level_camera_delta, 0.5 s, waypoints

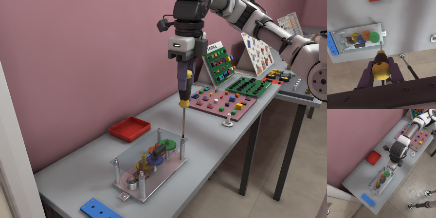R 59 223 602, 0 100 2, 52 -1 85, 31. Base. Camera 1275, 0 44 90, 100 -1 0

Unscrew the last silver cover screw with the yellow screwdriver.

R500502501499365500491 B500500500
